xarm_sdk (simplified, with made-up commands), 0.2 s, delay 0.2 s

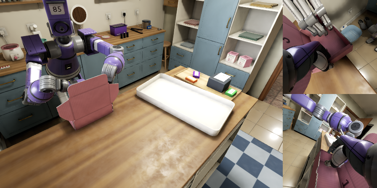R 538 -50 109, 0 43 -90, 13 89 43, 34, tips 15 24 125, 21 68 125, 4 78 125, -13 69 122. L 605 32 34, 0 35 -94, 1 94 35, 7, tips 15 -37 123, 20 -59 124, 5 -59 125, -13 -57 121. Base. Camera 1333 -301 685, -62 51 -60, 62 78 3
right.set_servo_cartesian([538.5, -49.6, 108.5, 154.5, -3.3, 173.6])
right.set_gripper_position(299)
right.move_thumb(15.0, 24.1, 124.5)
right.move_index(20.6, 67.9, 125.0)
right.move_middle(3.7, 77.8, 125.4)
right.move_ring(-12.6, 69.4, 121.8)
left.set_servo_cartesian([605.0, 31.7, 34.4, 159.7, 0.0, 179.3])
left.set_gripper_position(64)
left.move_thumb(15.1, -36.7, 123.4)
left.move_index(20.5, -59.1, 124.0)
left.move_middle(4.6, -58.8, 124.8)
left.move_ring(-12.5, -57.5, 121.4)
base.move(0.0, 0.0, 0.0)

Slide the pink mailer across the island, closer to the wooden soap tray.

right.set_servo_cartesian([561.1, -117.0, 117.6, 170.6, -1.4, 175.5])
right.set_gripper_position(248)
right.move_thumb(14.9, 25.8, 124.0)
right.move_index(20.6, 68.0, 126.0)
right.move_middle(3.7, 69.6, 125.4)
right.move_ring(-12.6, 69.0, 121.8)
left.set_servo_cartesian([605.2, 31.6, 34.8, 159.6, 0.0, 179.3])
left.set_gripper_position(0)
left.move_thumb(15.4, -45.8, 121.1)
left.move_index(21.0, -54.0, 122.3)
left.move_middle(4.7, -55.4, 123.4)
left.move_ring(-12.2, -56.6, 120.8)
